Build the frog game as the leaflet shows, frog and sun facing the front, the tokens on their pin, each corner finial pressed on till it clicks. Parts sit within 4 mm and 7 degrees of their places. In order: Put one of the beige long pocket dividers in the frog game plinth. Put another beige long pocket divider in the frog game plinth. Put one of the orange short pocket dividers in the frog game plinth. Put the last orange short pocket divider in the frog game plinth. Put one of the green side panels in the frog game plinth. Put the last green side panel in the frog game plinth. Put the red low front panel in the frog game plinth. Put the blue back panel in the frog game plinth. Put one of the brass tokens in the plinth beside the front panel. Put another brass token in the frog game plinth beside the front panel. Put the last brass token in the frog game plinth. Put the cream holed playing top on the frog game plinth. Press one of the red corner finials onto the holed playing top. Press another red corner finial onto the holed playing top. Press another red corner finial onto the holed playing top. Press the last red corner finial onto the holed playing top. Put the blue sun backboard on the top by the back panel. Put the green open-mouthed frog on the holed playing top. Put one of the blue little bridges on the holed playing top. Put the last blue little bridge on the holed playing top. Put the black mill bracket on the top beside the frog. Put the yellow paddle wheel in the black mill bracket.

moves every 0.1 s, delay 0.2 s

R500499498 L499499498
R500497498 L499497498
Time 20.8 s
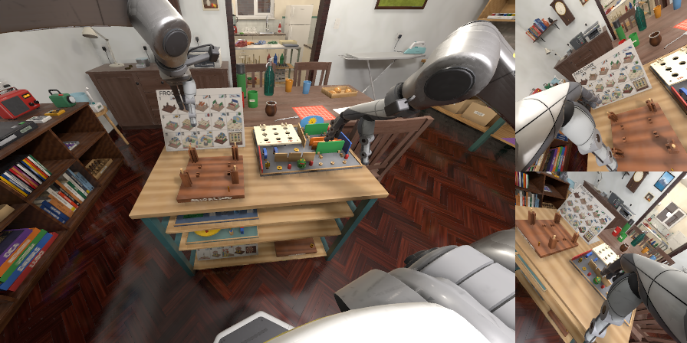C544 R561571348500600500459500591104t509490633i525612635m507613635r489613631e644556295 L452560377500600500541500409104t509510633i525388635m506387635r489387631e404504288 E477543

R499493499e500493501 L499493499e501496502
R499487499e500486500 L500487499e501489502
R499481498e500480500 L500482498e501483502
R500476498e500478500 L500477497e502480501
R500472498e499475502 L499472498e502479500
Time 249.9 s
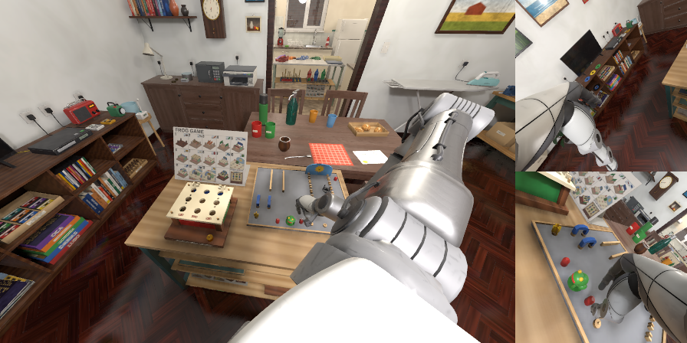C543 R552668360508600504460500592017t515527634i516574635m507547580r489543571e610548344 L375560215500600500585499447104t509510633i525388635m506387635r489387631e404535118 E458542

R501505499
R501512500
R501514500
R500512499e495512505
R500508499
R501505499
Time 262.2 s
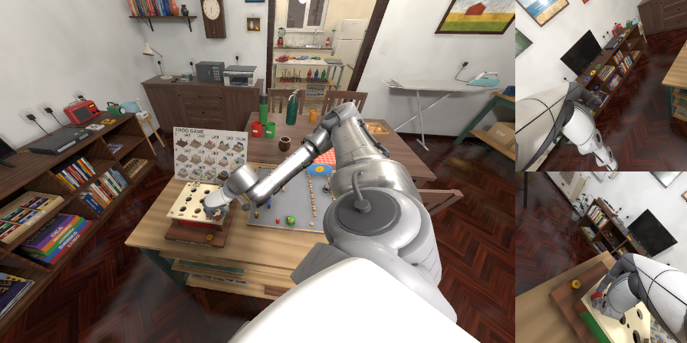C543 R462651347493599510402495479003t516536633i518563635m507547570r489537571e565563370 L376560214500600500585500447104t509510633i525388635m506387635r489387631e404535118 E458542

R501510500
R501511500
hold
hold
R501505499r501498502
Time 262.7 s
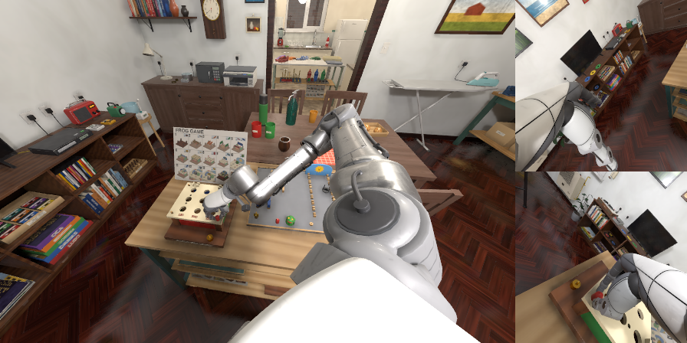C543 R461653348492599510402495479002t516536633i518562635m507547570r489537571e565565370 L375560215500600500585500447104t509510633i525388635m506387635r489387631e404535119 E458542

R501503499
R501501500
R501499499
R501497499
R501496499
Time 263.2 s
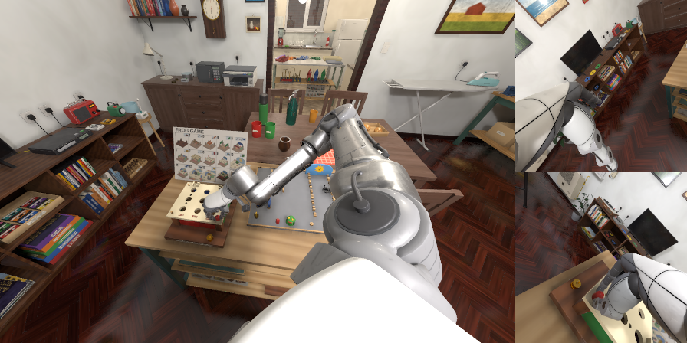C543 R462652347493599510402495480002t516536633i518562635m507547570r490535573e565564370 L376560215500600500585499447104t509510633i525388635m506387635r489387631e404535118 E458542

hold
hold
Rt504518494i503481493
Rt500499500i500499500
Ri499500500
Ri499500499
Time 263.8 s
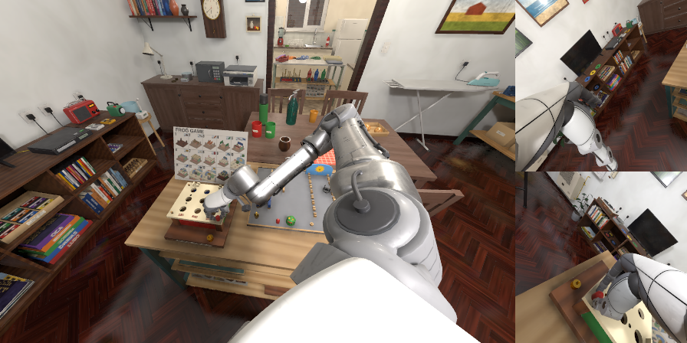C543 R462652347493599510402495480004t516535633i519563635m507547570r490535573e566564369 L376560214500600500585499447104t509510633i525388635m506387635r489387631e405535118 E458542

Rt500501499i500500499
Rt500500499i500501499
Rt500497500i500505500m500500501
Rt499495500i499508500m500499503r500504499
Rt499496501m500498504r500506499
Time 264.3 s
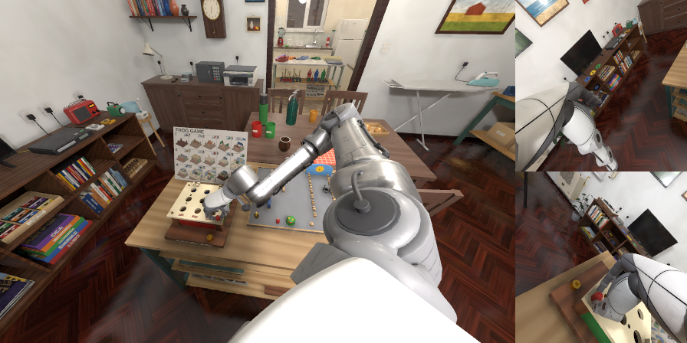C543 R462651347493599510402495479008t516532633i518565635m507547570r490535573e566564370 L376560214500600500585499447104t509510633i525388635m506387635r489387631e405535118 E458542

Rm500500507r499506499
Rt500500501r499504500
hold
Rm500500502
Rm499500502r500501500
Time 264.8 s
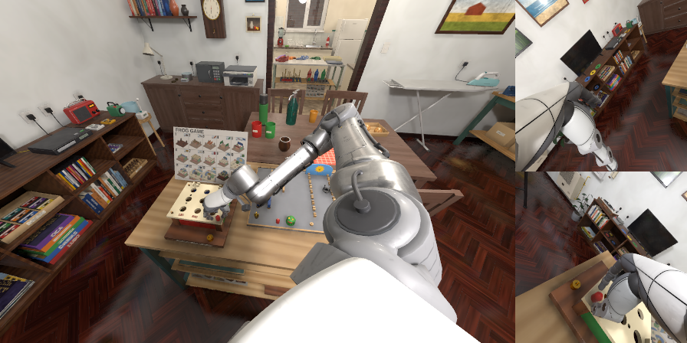C543 R462652347493599510402495479016t515528634i517573635m507547578r489542571e566564370 L376560214500600500585499447104t509510633i525388635m506387635r489387631e405535118 E458542

hold
R502495501t500502500i499498501
R504487503t500505499i500498500
R511481509500502500500t501513497i501489497m500501498r500500498
R520480518500503500500t500502499i500497499m500501501r501500500
R530483525500506500500t499496501i499502501r500500501
R540490528500510500500m500500502r500500501
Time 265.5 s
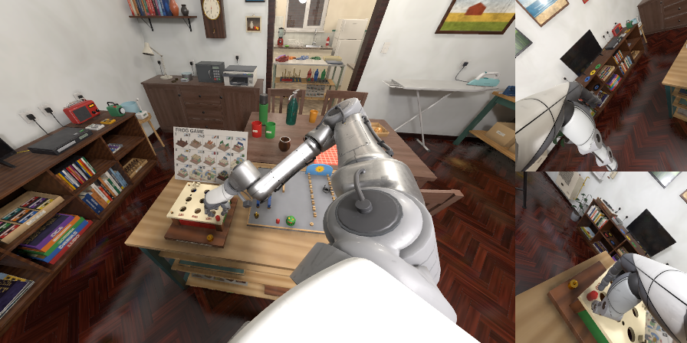C543 R463648348493599510402495480011t516532634i517572635m506547579r489543571e568559369 L376560214501600500585499447104t509510633i525388635m506387635r489387631e405535118 E458542

R546497527500515499500
R547503522500519499500e537492481
R544506516499522499500e533498481
R539508509499524499500e528502483
R536510504500525499500
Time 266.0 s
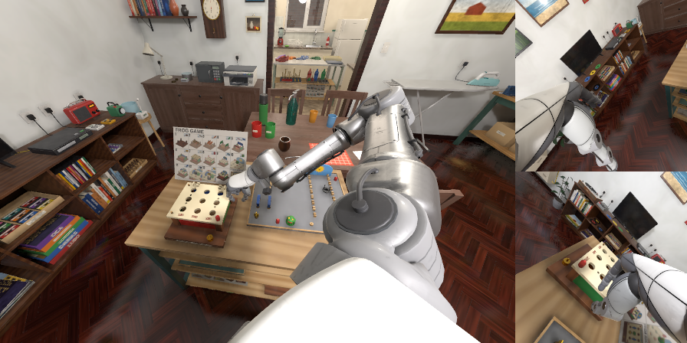C543 R485643363496599511400495503013t515530634i516572636m507547580r489543571e588550361 L376560214500600500585499447104t509510633i525388635m506387635r489387631e404535118 E458542

R534511500500525499500
R534513497499527499500
R534515494499528499500
R533517492500528499500
R531519491500528499500
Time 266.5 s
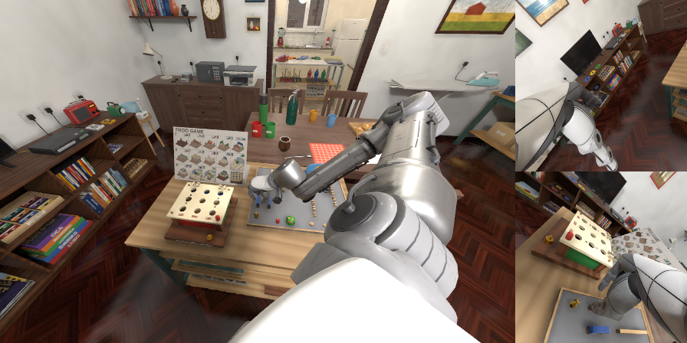C543 R505648366502600509413497549013t515530634i516572636m507547580r489543571e600552353 L376560215501600500585499447104t509510633i525388635m506387635r489387631e404535118 E458542

R528520490499526499500
R524521490499523499500
R519522491499519499500
R513521493499513499500e496519502
R508518495500508499500
